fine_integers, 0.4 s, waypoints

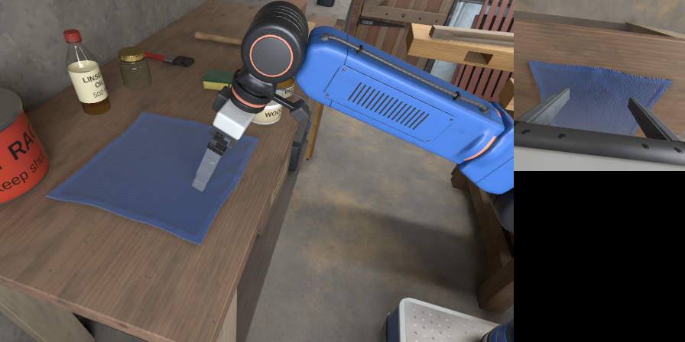R 164 871 957, 2 38 -93, -100 4 0, 128. Camera -265 672 1371, 71 18 -68, 30 -95 5
16398,87129,95675,-19643,20441,3806,12800

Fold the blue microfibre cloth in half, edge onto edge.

16407,86940,91824,-19746,20374,3825,12800
